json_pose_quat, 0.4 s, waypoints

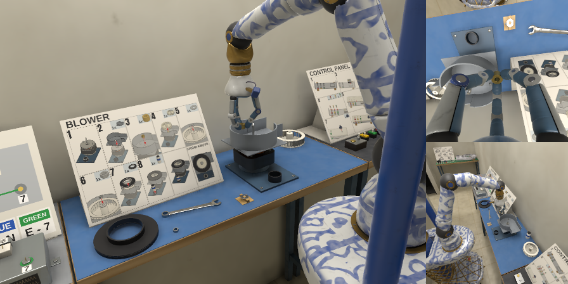R 475 162 1018, 0 1 -100, 46 89 1, 14, tips 0 -15 146, 14 7 145, -12 7 145. Base. Camera -359 518 1351, 88 -28 -39, -33 -94 -7
{"arm": {"position": [0.475, 0.162, 1.018], "rotation": [0.002, -0.238, -0.971, -0.003], "gripper": 0.014, "thumb": [0.000, -0.015, 0.146], "index": [0.014, 0.007, 0.145], "middle": [-0.012, 0.007, 0.145]}, "base": [0.000, 0.000, 0.000]}

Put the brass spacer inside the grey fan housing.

{"arm": {"position": [0.528, 0.106, 1.037], "rotation": [0.002, -0.398, -0.917, -0.003], "gripper": 0.000, "thumb": [0.000, -0.006, 0.141], "index": [0.003, 0.001, 0.140], "middle": [-0.002, 0.000, 0.140]}}
